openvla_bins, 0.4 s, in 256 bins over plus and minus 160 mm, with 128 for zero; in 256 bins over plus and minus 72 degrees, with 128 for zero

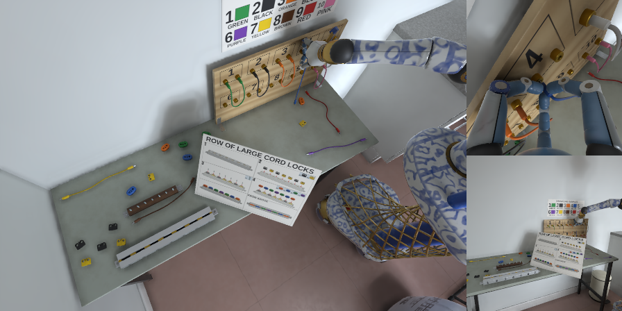R 291 -409 997, -20 -34 92, 47 79 39, 8, tips 0 -11 132, 11 7 132, -11 6 132. Base. Camera 1016, 4 -41 -91

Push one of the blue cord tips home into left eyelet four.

128 129 128 131 126 128 23 128 125 128 136 130 131 120 130 131 128 128 128
